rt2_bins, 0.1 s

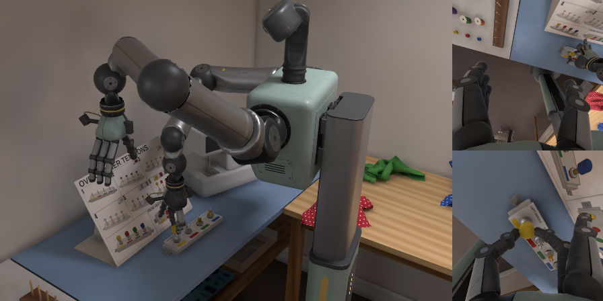R 397 68 82, 0 0 -100, 77 -63 0, 21, tips 0 -21 145, 23 87 141, 0 18 146, -23 88 141. L 409 341 429, 0 0 -100, 0 -100 0, 126, tips 0 76 145, 23 -74 147, 0 -74 147, -23 -74 147. Base. Camera -324 1325 1047, 36 -83 -43, -91 -41 2

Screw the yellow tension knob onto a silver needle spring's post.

0 128 128 129 128 128 128 242 128 128 128 128 128 128 128 128 128 128 128 128 128 128 128 128 128 128 0 128 128 128 128 128 128 128 128 128 128 128 128 128 128 128
